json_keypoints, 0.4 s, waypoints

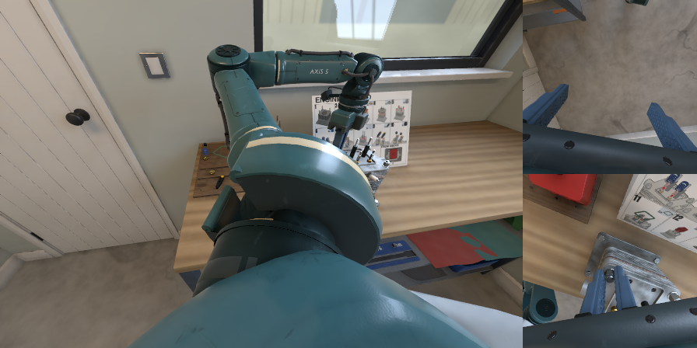R -79 -584 174, 0 0 -100, -54 -84 0, 14. L 488 52 224, 0 0 -100, 0 100 0, 110. Base. Head -77 40. Camera 48 -83 455, 17 -75 -64, -98 -22 0
{"right": {"points": [-78.9, -583.5, 293.8, -69.5, -569.6, 173.8, -87.7, -598.0, 173.8]}, "left": {"points": [488.0, 52.5, 344.2, 488.0, 117.5, 224.2, 488.0, -12.5, 224.2]}, "base": [0.0, 0.0, 0.000], "head": [-1.351, 0.697]}

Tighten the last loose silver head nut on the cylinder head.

{"right": {"points": [-78.5, -582.4, 293.8, -70.7, -576.3, 173.8, -86.2, -589.1, 173.8]}, "left": {"points": [488.1, 52.8, 344.1, 488.1, 117.8, 224.1, 488.2, -12.2, 224.1]}, "base": [0.0, 0.2, 0.000], "head": [-1.348, 0.697]}
